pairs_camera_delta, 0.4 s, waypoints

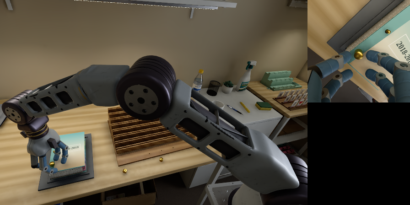R -359 221 631, 2 83 55, 35 -52 78, 24, tips 18 -19 146, 18 20 146, -18 19 146, -18 -19 147. Base. Camera 1458, 10 -81 -58

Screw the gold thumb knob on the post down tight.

position x=-1 y=-9 z=+12 rotation rx=+5.1 ry=-41.8 rz=-30.8 grip=-1 thumb thumb_x=+0 thumb_y=+0 thumb_z=+0 index index_x=+0 index_y=+0 index_z=+0 middle middle_x=+0 middle_y=-1 middle_z=+0 ring ring_x=+0 ring_y=+0 ring_z=+0 | base forward=+0 left=+0 turn_left=+0.0
